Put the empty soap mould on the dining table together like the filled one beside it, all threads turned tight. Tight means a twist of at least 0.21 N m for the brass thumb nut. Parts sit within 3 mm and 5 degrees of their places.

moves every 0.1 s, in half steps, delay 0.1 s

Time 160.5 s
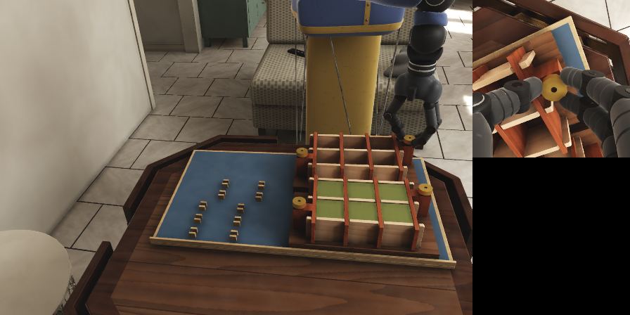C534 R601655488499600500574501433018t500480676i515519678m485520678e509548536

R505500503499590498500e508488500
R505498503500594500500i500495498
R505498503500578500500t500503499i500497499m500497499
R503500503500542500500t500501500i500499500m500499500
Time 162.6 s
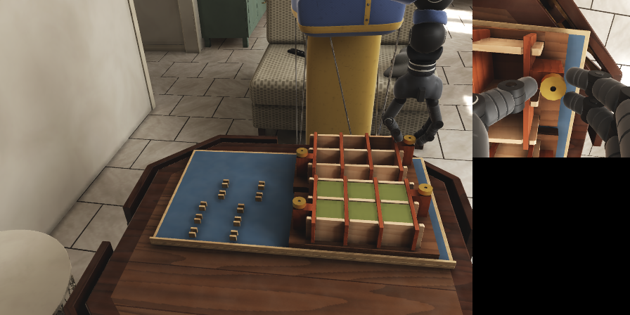C534 R601655487499600500599501486030t500473676i515525678m485525678e512533537

R502496499500400500500
R502496499502398499500
R502496499501398502500e525466505
R504496501501398502500
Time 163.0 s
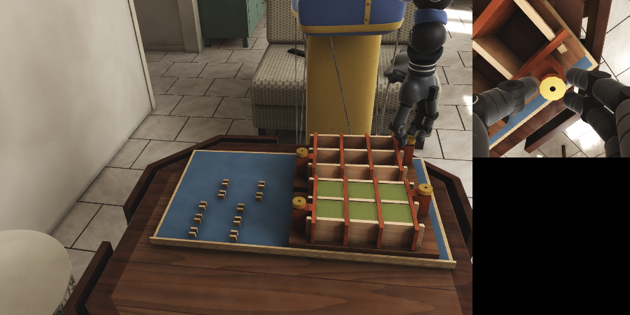C534 R601655487499600500577500564030t500473676i515525678m485525678e515526538

R506496500500396500500e527462506
R504496501500398500500
R503496501500398500500
R505496503500396500500e532464509
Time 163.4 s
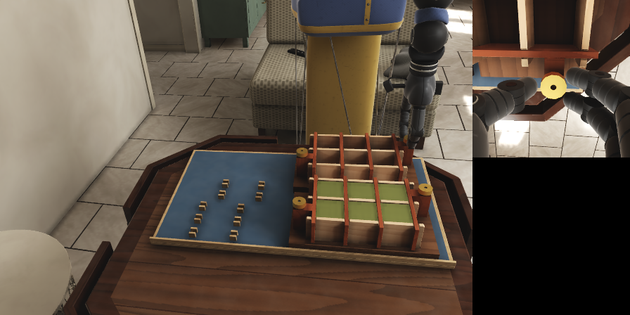C534 R602655487499600500521500598030t500473676i515525678m485525678e521517540

R505498503500394500500
R505496503500394500500
R503496503501392502500e539462511
R503496503501392502500
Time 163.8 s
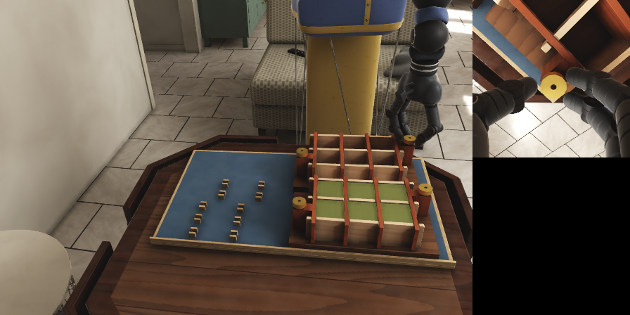C534 R603655487499600500438500579030t500473676i515525678m485525678e528508542

R503496503500394500500e544464514
R501498504500394500500
R502496506500392500500
R501496504500392500500
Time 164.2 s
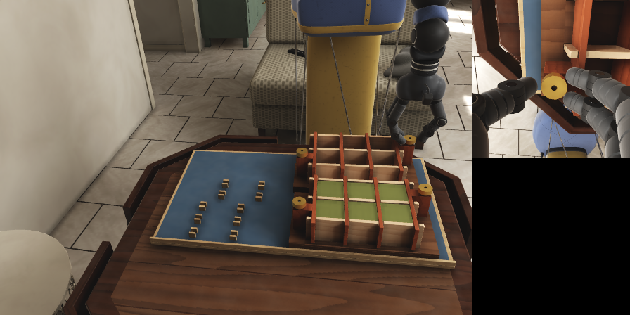C534 R603655487499600500401499511030t500473676i515525678m485525678e537498545

R503498503501390502500
R501498504501392502500e558472518
R501500504502394499500
R499498503502400499500e525492505
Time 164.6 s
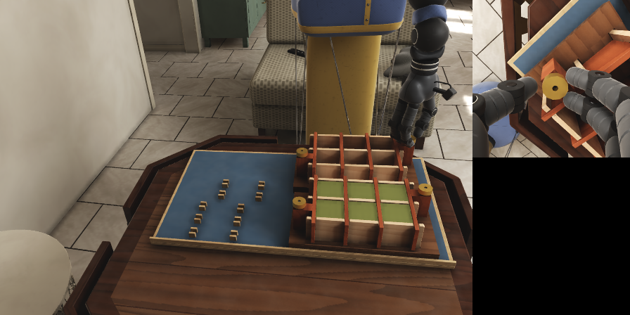C534 R603655488499600500418499443030t500473676i515525678m485525678e548491550

R499498503500430500500e503504497
R501498502500472500500
hold
hold
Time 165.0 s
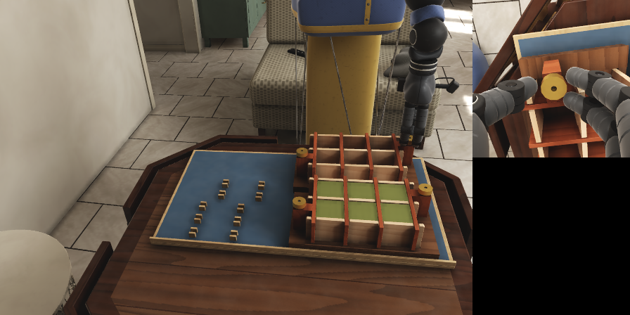C534 R602655488499600500465500406030t500473676i515525678m485525678e551489551

Rt500501501i500498500m500497500
Rt500504501i500495500m500494500
Rt500505500i500495500
Rt500501499i500499500m500498499
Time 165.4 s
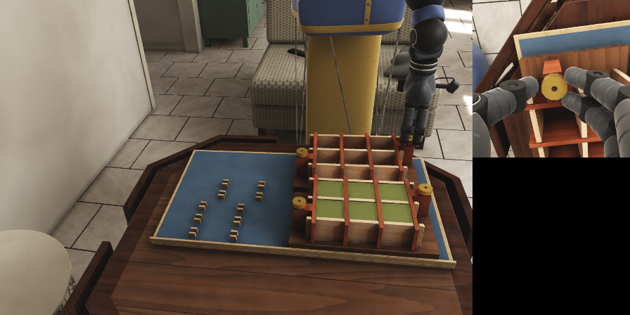C534 R602655488499600500465500406025t500475677i515522678m485523679e551489551

Rt500504498i500498499m500495498
Rt500507497i500495498m500493497
Rt500510497i500493498m500491497
R503498501498530501500t500510496i500492497m500490496e479520488
R504498501498572501500t500508497i500494498m500491497e422558466
R504500501500598500500t500509497i500493498m500489497e381598449
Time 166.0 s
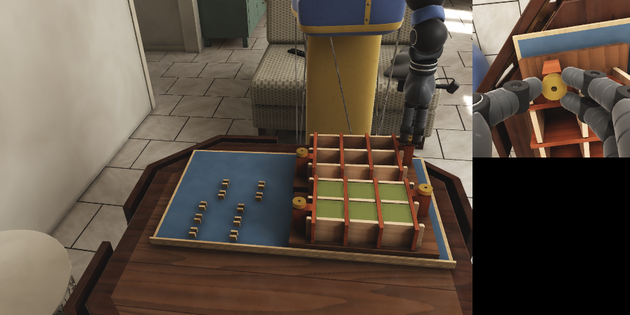C534 R602655488499600500458499409019t500479675i515520677m485522678e549490550

R500500500499606498500t500509497i500492497m500487496e401594458
R500498500500608500500t500510496i500491497m500485495
R503498501500610500500t500511496
R504500501500608500500i500493498m500489496
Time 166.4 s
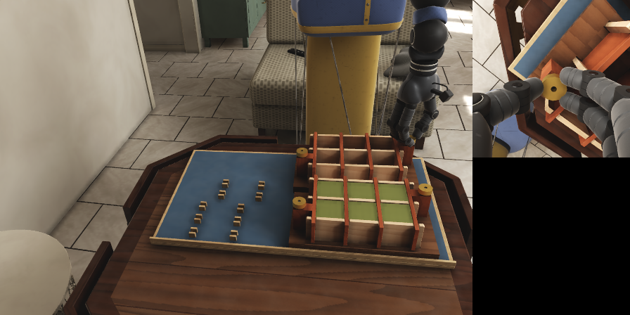C534 R603655487500600500407500463017t500480675i515518677m485520678e529506542

R503500501500606500500t500510496
R503500501500604500500t500510497i500493498
R501500502498602501500t500509497e480542489
R501500502498604501500i500494498m500490497
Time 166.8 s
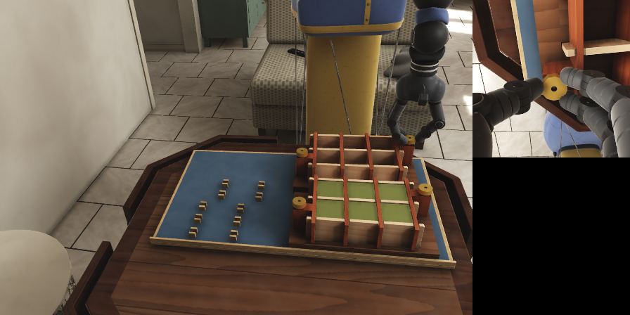C534 R603655487500600500405499531017t500480675i515519677m485520678e522516540

R501500504500606500500t500509497i500495498
R501500502500600500500m500491497
R501500502500592500500t500508497e491536492
R503500503500590500500i500496498e496524495
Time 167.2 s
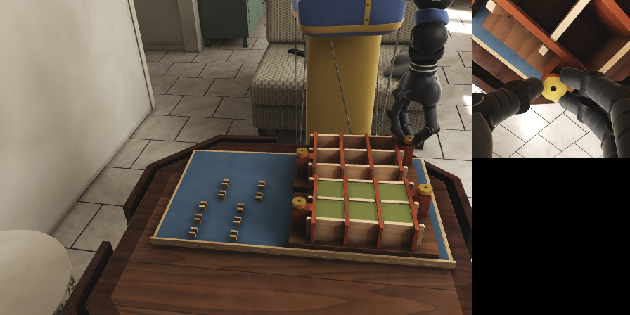C534 R602655487499600500453500588017t500480675i515518677m485520678e517525538

R503500503500592500500m500492497
R501500504500600500500e490534495
R501500504500602500500t500509497
R501500504500598500500t500510496i500495498m500491497
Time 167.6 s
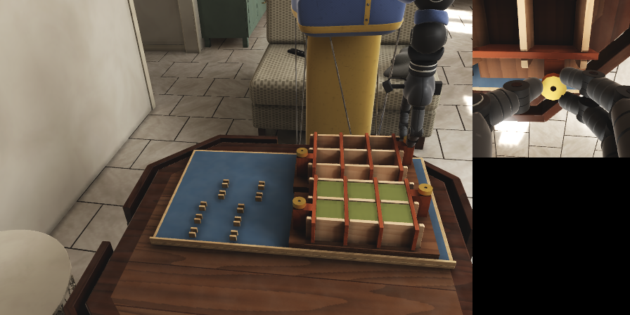C534 R602655487499600500530500595017t500479675i515518677m485520677e514530537

R501502504500598500500
R501500504500600500500e488540495
R502500506500598500500t500511496i500494498
R504500505498598501500m500490497
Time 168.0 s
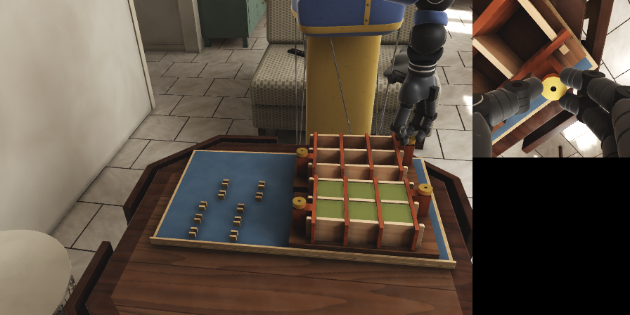C534 R601655487499600500586501551017t500480675i515518677m485520677e511538536

R504500505498596501500e495532497
R504500505500598500500
R504500505499600498500
R503502503499594498500e493534498
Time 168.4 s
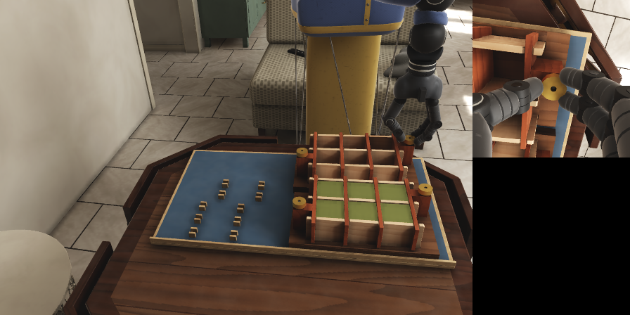C534 R601655488499600500598501481017t500480675i515518676m485520677e509544536

R504500505500590500500
R504500505500586500500e510494499
R505502503500586500500e508488500
R503500503500582500500t500508497i500495499m500492497
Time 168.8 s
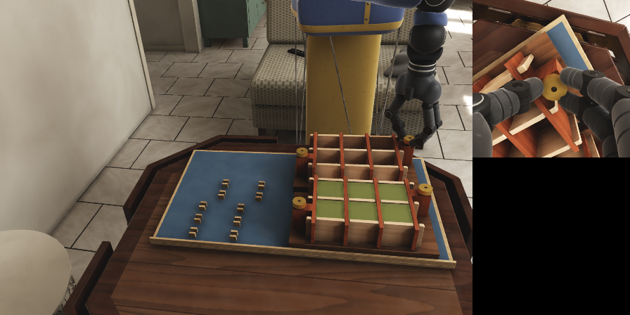C534 R602655488499600500570501428017t500480675i515518677m485520678e509547536

R503500503500554500500t500503499i500498500m500497499
R503502503500522500500t500499500i500501500m500501500
Rt500498500i500502500m500502500
Rt500497500i500503500m500503500
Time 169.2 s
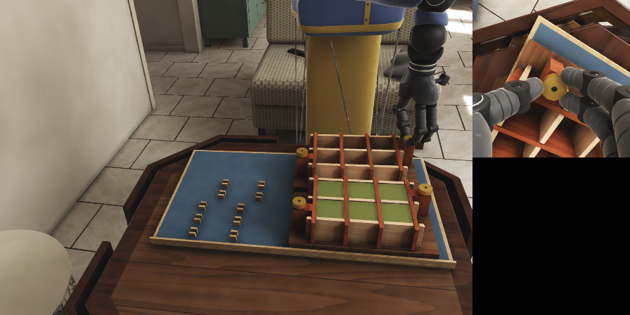C534 R602655488499600500528500404018t500479675i515519677m485521678e509548536

hold
Rm500501500
hold
R503496501500494500500e500496500
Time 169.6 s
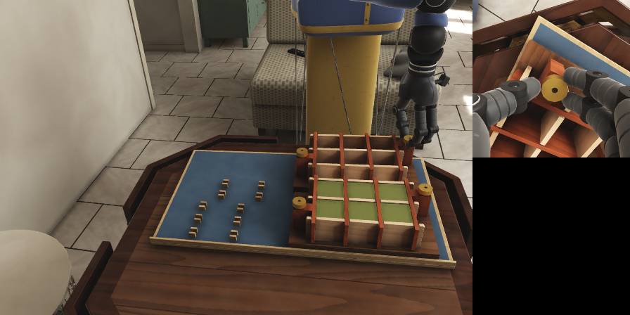C534 R602655488499600500529501404024t500477675i515522677m485524678e509549536

R500496500500462500500e504474501
R500494500500426500500
R501494502500408500500e507468502
R498496501500402500500t500499500i500501500m500501500
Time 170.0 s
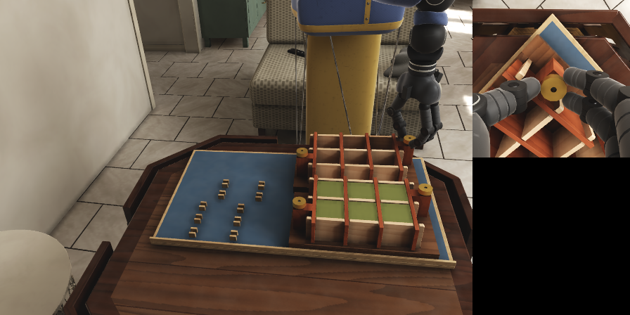C534 R602655488499600500561501421024t500476675i515522677m485524678e509544536

R499494498500402500500e511468503
R501496497501404502500t500499501i500501500
R502496499501402502500t500498501i500502500m500501500
R502496499500400500500t500498501i500502501e513470502
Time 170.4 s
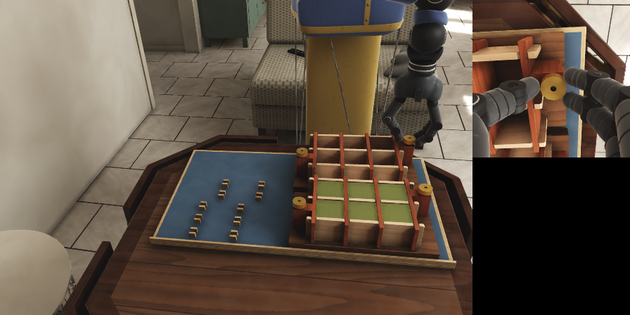C534 R601655487499600500598501482026t500475676i515523677m485525678e511536537

R503498501500398500500
R502498499500398500500e518468503
R502498499500398500500t500499500
R504496499500398500500e525462505
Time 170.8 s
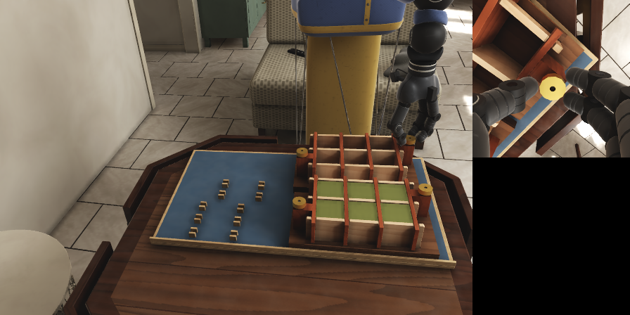C534 R601655487499600500584501554029t500474676i515525678m485525678e514529537

R504496501501398502500
R504496501501398502500
R504496501500398500500
R502496499500398500500e525464507
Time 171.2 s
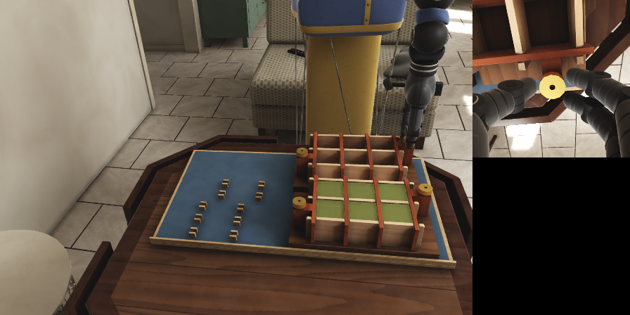C534 R602655487499600500524500597030t500473676i515525678m485525678e519520539

R503498501500396500500
R505496503500394500500
R506498505500392500500e536464510
R505496503500394500500
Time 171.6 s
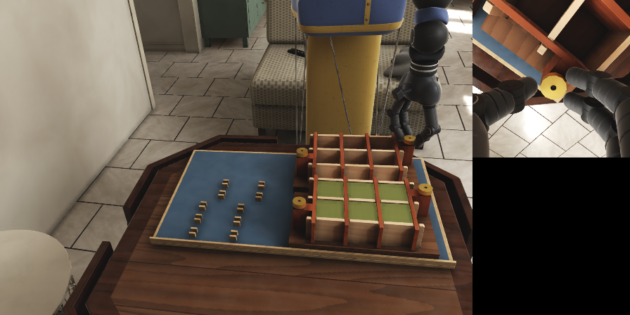C534 R602655487499600500448500585030t500473676i515525678m485525678e525512541

R503496503501394502500
R503496503500394500500e542464512
R504496505500394500500
R501496504500394500500
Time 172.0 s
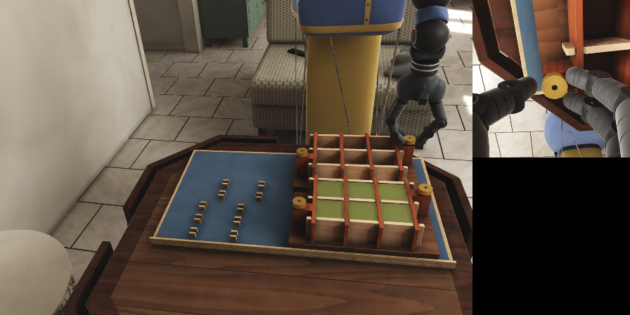C534 R603655487499600500403499522030t500473676i515525678m485525678e533502544

R501498504501394502500
R501496502500394500500
R501498504500392500500e552470517
R501498504500390500500
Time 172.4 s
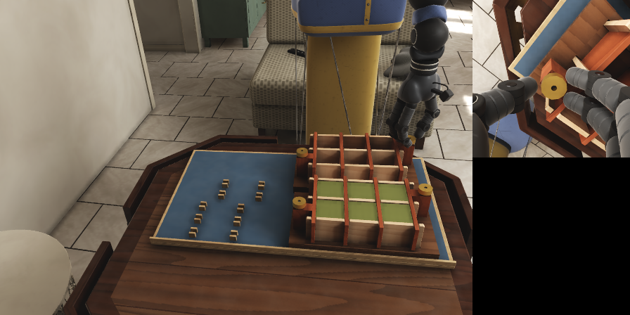C534 R603655488499600500416499446030t500473676i515525678m485525678e542494548

R501498504501392502500e541486510
R499500504501400502500e515500502
R497500503500422500500e501506496
R499500503500458500500
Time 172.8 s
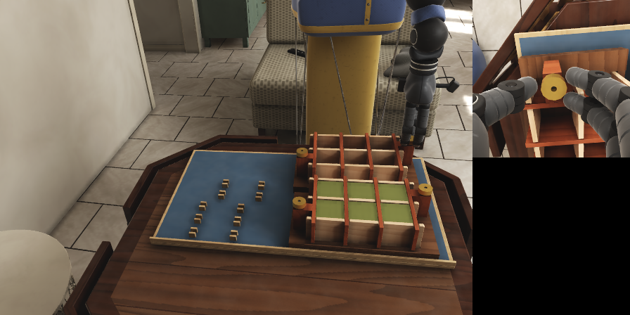C534 R602655488499600500477499403030t500473676i515525678m485525678e551489551

hold
hold
R504496501
Rt500504500i500495500m500495500
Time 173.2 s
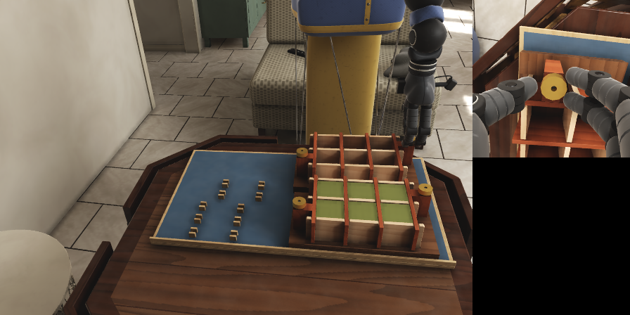C534 R602655488499600500488500401030t500473676i515525678m485525678e551489551

hold
Rt500504500i500495500m500495500
Ri500498499m500498499
Rt500508497i500493498m500493498
Rt500515494i500489496m500489496
R501498502500520500500i500489496m500488496
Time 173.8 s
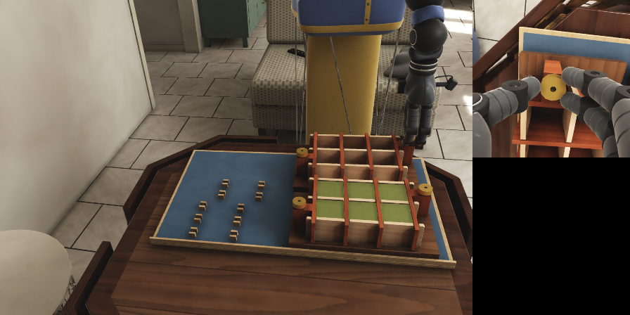C534 R602655488499600500487500401021t500477676i515520678m485521678e551489551

R503498501500562500500t500514495m500488496e461532481
R503498501500594500500t500509497i500493498m500491497e437548472
R503498501499604498500
R503498501499606498500t500511497i500492498m500490497
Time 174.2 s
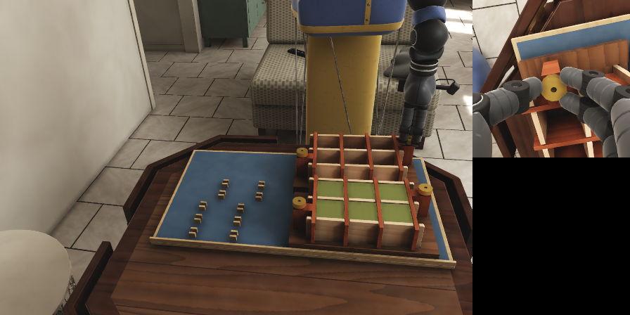C534 R603655488499600500450499414018t500479676i515519677m485521678e543494548

R503498501500608500500t500511496
R503498501500608500500
R503500501500608500500t500510496i500493497e465548482
R503500501500606500500t500509497i500493498m500491497
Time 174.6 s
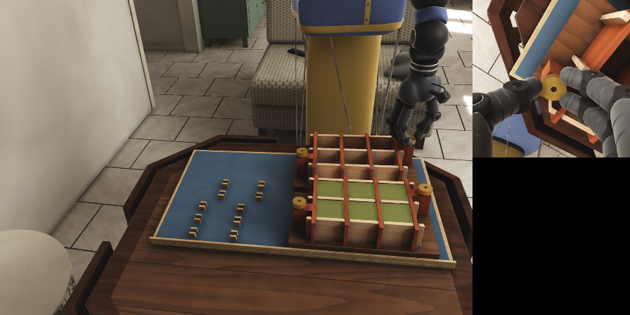C534 R603655487499600500406499466019t500479676i515519678m485521678e532503544

R503500501500606500500t500508497i500494498
R503500501500608500500m500492497e472550484
R503500501500608500500
R503500503498606501500
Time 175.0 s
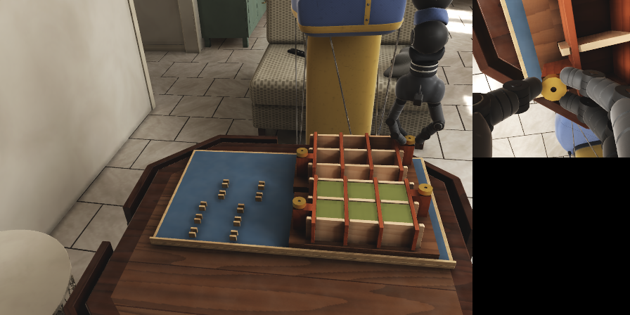C534 R602655487499600500410499543019t500478676i515519678m485521678e525512541

R503500501498606501500e476548489
R503500501500604500500
R503500503500600500500
R503500503497600499500t500510497e481546491
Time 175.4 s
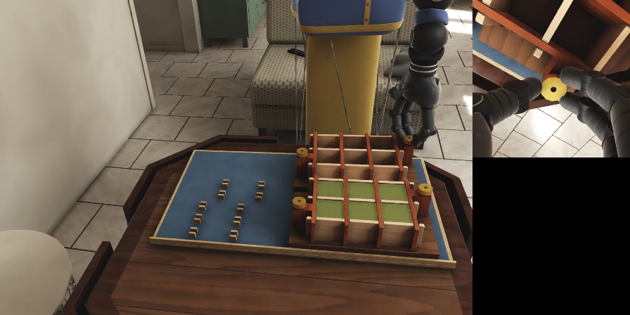C534 R602655487499600500468500595019t500478676i515519678m485521678e519521539

R503500503497602499500i500493498m500491498
R503500503500604500500e487540493
R503500501500604500500t500510496i500494498
R503500501500602500500i500495498m500492497
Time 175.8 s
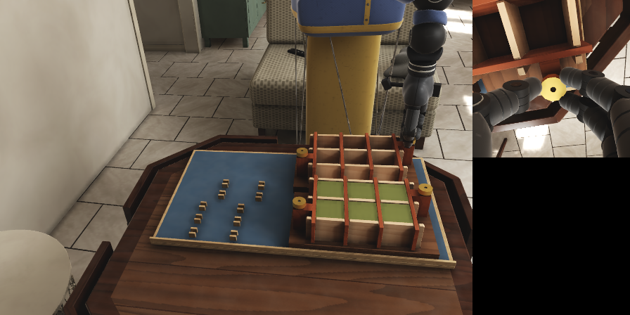C534 R601655487499600500541501591019t500478676i515518677m485520678e514529537

R503502503498602501500t500509497m500493498
R503500503498600501500t500508497e494536495
R503500503500600500500
R503500503500598500500t500509497
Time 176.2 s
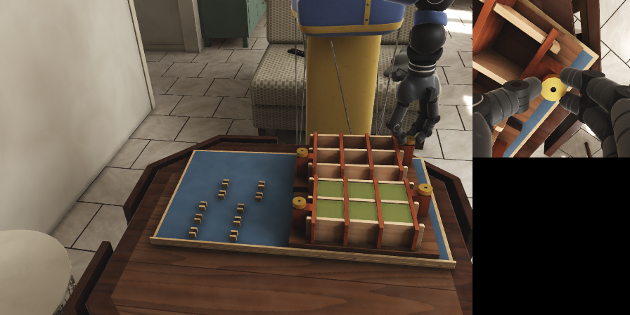C534 R601655487499600500596501529019t500478676i515519677m485521678e511537537

R503500503498596501500e492536496
R503500503498598501500m500492497
R503502503498598501500e495534497
R503502503500596500500
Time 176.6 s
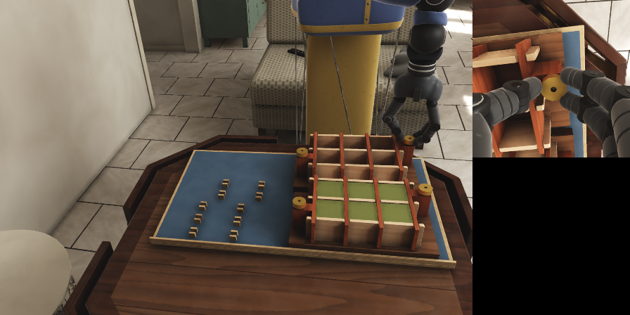C534 R601655488499600500594501466019t500478676i515519677m485521678e509544536

R503500503500594500500e497528499
R503500503500590500500e504510499
R503500501498568501500t500504499i500497499m500496499
R503500501498532501500t500499500i500499500m500499500
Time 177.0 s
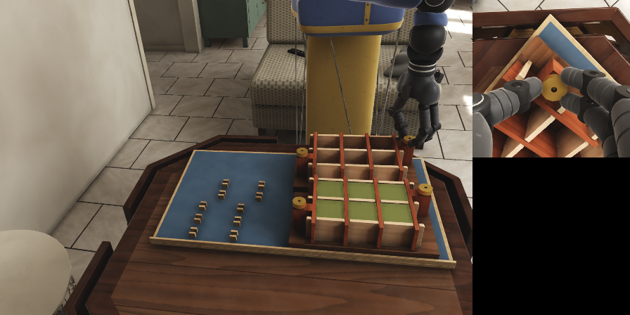C534 R602655488499600500542500409019t500479676i515519677m485521678e508549536

Rt500498500i500501500m500501500
Rt500497500i500503500m500503500
Rt500497500i500503500m500503500
hold
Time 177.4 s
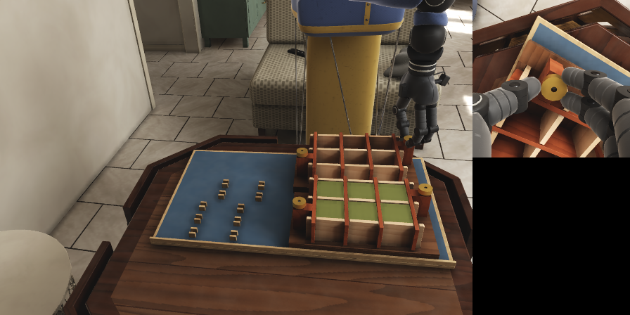C534 R602655488499600500529500404022t500477676i515521678m485522678e508549536

Ri500501500
hold
R503496501500474500500e506476500
R501496502500436500500e509460501
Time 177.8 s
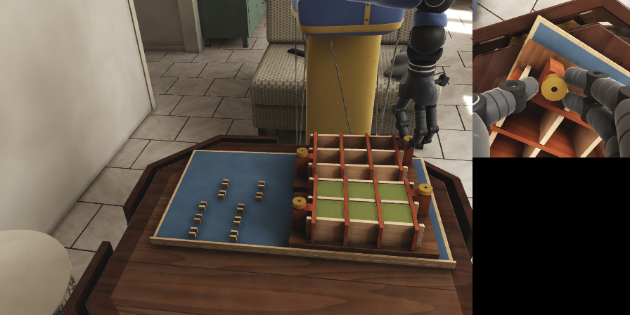C534 R602655488499600500531500405027t500474676i515523678m485525678e508549536

R500494500501412502500i500501500
R500496500501402502500e509472501
R500494500502402499500t500499500i500502500
R500496500502402499500e511468503
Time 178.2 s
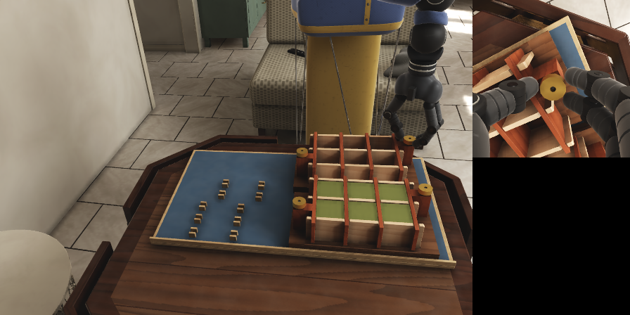C534 R602655488499600500583501444028t500474676i515524678m485525678e510541536

R502498499500404500500
R502496499500402500500m500501500
R502496499501398502500
R502498499501398502500e518466503
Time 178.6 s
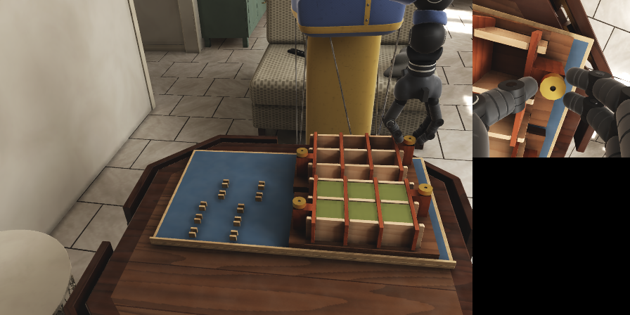C534 R601655487499600500600500503029t500473676i515525678m485525678e512534537

R504496499500398500500
R504496499500398500500e520464504
R502498499500398500500
R503498501500398500500
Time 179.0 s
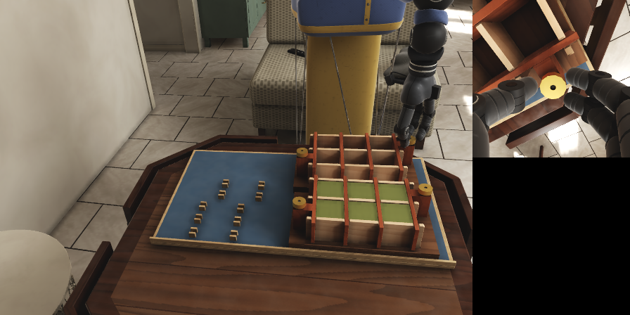C534 R602655487499600500563500578030t500473676i515525678m485526678e516526538

R504496501500398500500e527462506
R506496500500398500500
R504496501500398500500
R505498503500396500500
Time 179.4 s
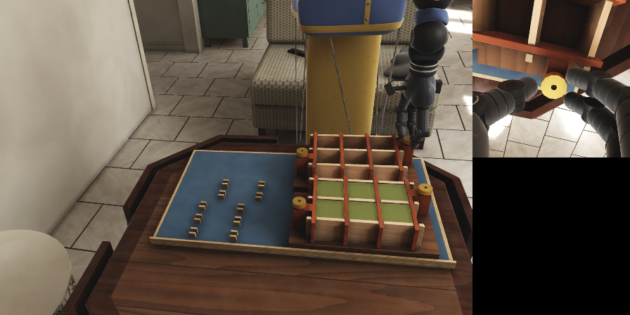C534 R602655487499600500491500600030t500473676i515525678m485526678e521517539

R505496503500394500500e537458511
R503496503501392502500
R504496505501392502500
R503496503500392500500
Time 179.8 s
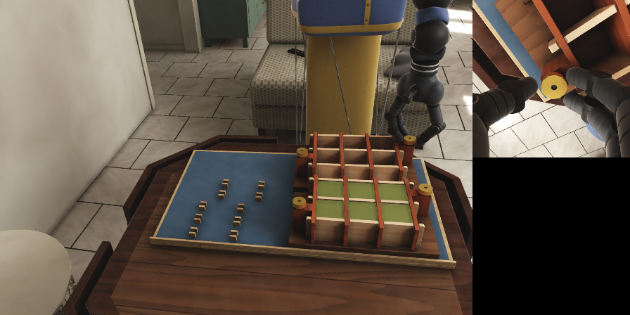C534 R603655487499600500430499571030t500473676i515525678m485526678e529507542

R503496503500394500500
R501498504500394500500e542464514
R502496506500392500500
R501496504500394500500
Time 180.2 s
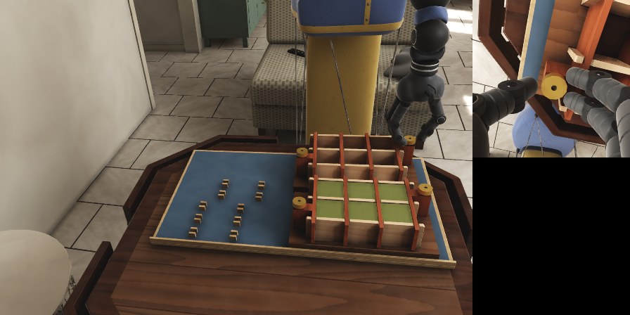C534 R603655488499600500401499489030t500473676i515525678m485526678e537499545

R501498504500392500500
R501498502500390500500
R501500504501392502500
R501498502501396502500e531492507
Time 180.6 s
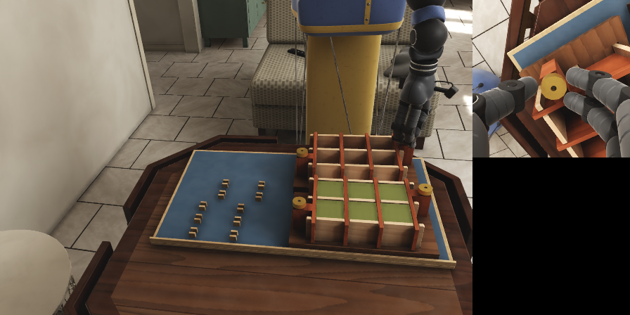C534 R602655488499600500439499421030t500473676i515525678m485526678e547491549

R501500504502408499500e506504498
R499498503502446499500
R501498502500482500500
hold
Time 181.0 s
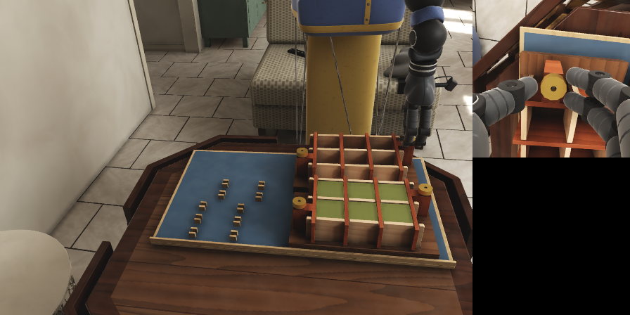C534 R602655488499600501487500401030t500473676i515525678m485526678e551489551

hold
R501498502t500504500i500496500m500495500e487516492
R499500503e480518489
Rt500504500i500496500m500495500e487514492
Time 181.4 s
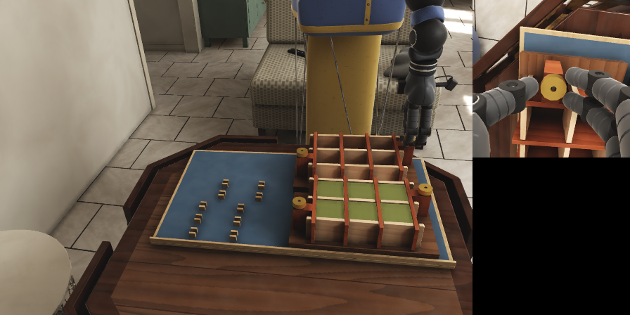C534 R602655488499600500488500401028t500474676i515525678m485525678e550489550

Rt500501500i500499500m500499500
Rt500505499i500496499m500496499
Rt500511496i500492497m500491497
R503498501500508500500t500515494i500489496m500488496
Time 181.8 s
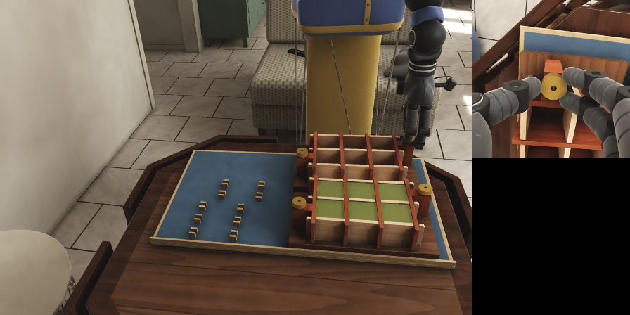C534 R602656488499600500488500401021t500478676i515521678m485521678e548490550

R503498501500544500500t500512495i500491497m500490496e472524486
R504496501500584500500t500511496m500491497e446542475
R504498501498604501500i500492498
R504498501498606501500t500510497i500493498m500492498
